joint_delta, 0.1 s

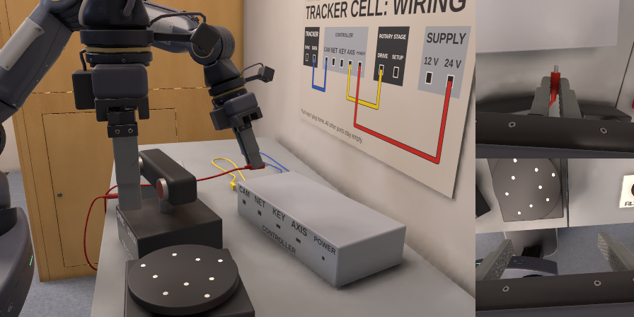R joints 5 2 15 101 -21 82 14, 373 -244 262, 0 0 -100, 0 -100 0, 110. L joints -11 42 17 76 -29 53 44, 592 15 180, 29 -24 -92, 10 -95 28, 11. Torso joints 523. Base. Camera 383 -676 415, 24 92 -30, 97 -25 0

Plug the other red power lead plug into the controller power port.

R500500500501500499500500 L425593464423474477603489 T501 B500500500
